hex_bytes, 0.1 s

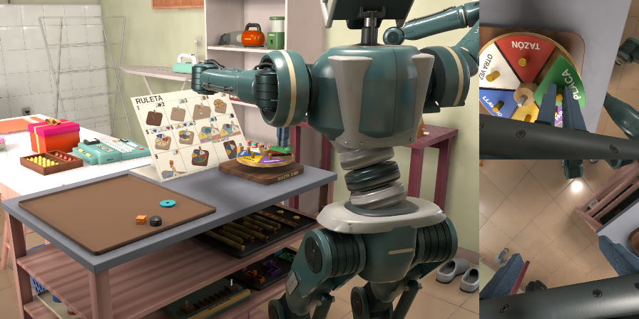R 474 281 1573, 0 100 0, -97 0 -26, 110. L 140 416 1613, -1 100 -1, 57 0 -82, 10. Base. Camera 530, 0 28 96, 100 1 0

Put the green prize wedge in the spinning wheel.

8008008008008008000008047FB833800800800FF5800800800
